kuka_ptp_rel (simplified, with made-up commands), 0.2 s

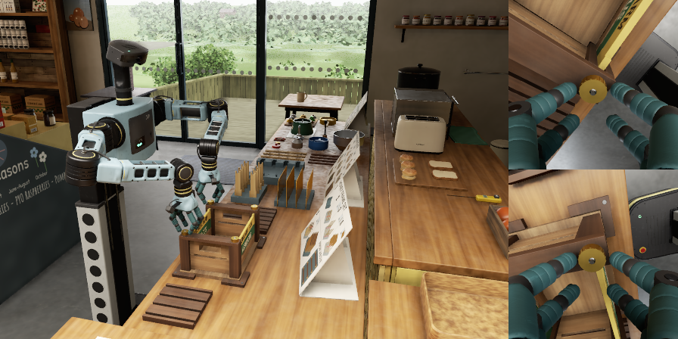R joints 89 73 -102 121 -95 75 62, 404 -270 952, 2 8 -100, -97 25 0, 30, tips 18 -23 131, 19 24 131, -19 22 131, -19 -22 131. L joints 91 12 -103 96 -88 81 -65, 396 -12 951, -5 7 -100, -86 -52 0, 31, tips 19 24 131, 19 -24 131, -19 -22 131, -19 22 131. Torso joints 752. Base. Camera 949 -1544 1676, -22 91 -35, 97 24 0

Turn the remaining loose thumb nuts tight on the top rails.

R: PTP_REL {A1 0.02, A2 -0.34, A3 -0.25, A4 -0.32, A5 1.34, A6 1.59, A7 -24.74}
R: GRIP(30.4)
L: PTP_REL {A1 -0.58, A2 0.06, A3 0.35, A4 -0.04, A5 0.69, A6 -1.29, A7 24.29}
SET_torso({t1 1.3})
